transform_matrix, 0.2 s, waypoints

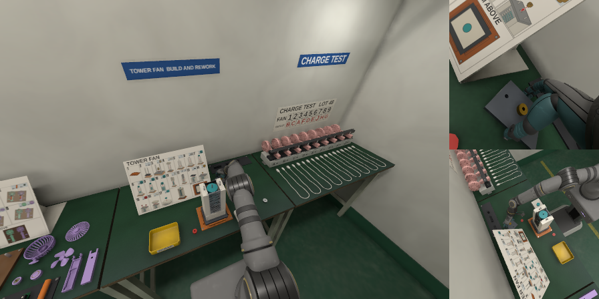R 661 -95 11, 1 0 -100, 94 35 1, 69, tips 12 -2 105, 20 80 106, 6 80 105. Base. Camera 20 127 775, 75 -29 -60, -36 -93 0
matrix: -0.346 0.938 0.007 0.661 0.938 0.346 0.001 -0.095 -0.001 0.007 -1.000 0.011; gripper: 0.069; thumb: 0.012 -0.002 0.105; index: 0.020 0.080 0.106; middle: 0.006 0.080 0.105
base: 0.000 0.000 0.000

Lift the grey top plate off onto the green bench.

matrix: -0.347 0.938 -0.002 0.660 0.938 0.347 0.001 -0.094 0.001 -0.001 -1.000 0.009; gripper: 0.071; thumb: 0.012 -0.003 0.104; index: 0.020 0.081 0.106; middle: 0.006 0.082 0.105
